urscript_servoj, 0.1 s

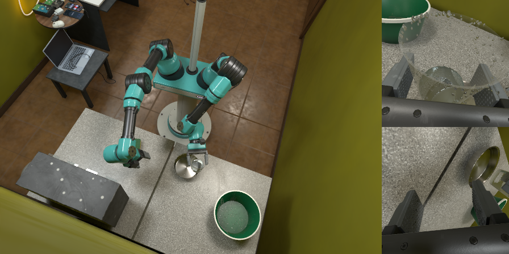R joints -10 64 37 16 93 -31, 773 -80 128, -27 53 -80, -60 56 57, 70. L joints -14 40 109 43 -62 141, 709 205 135, 92 34 -20, 35 -94 0, 81. Camera 1168 176 1408, -46 -4 -89, -25 96 8
servoj([-0.1787, 1.1127, 0.6482, 0.2736, 1.6188, -0.5438]) # right
rq_move(64) # right
servoj([-0.2463, 0.7067, 1.8943, 0.7499, -1.0816, 2.4579]) # left
rq_move(35) # left

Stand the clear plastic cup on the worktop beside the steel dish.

servoj([-0.1720, 0.6751, 1.9128, 0.6760, -1.0471, 2.4802]) # left
rq_move(41) # left
